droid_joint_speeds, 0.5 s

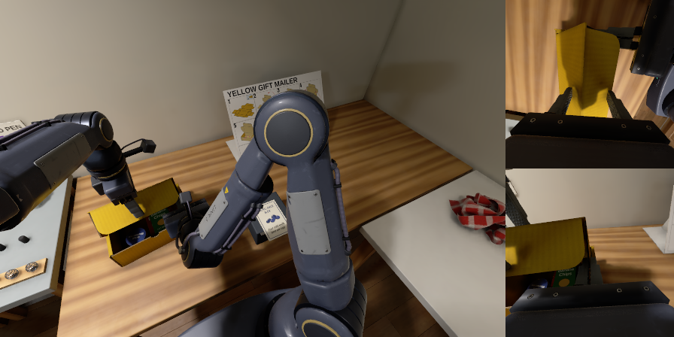R joints -31 39 14 132 -131 68 146, 460 -1 114, 93 8 -36, 8 -100 -2, 2. L joints -52 30 -40 89 -1 71 -69, 457 103 174, 2 -1 -100, -99 -11 -2, 66. Torso joints 420. Base. Camera 45 -34 634, 62 -29 -73, -43 -90 0

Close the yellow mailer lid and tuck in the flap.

[0.00, 0.00, 0.00, 0.00, 0.00, 0.00, 0.00, 1.00, -0.20, -0.10, -0.10, 0.29, -0.25, -0.57, 0.19, 0.72, 0.000, 0.000, 0.000, 0.000]
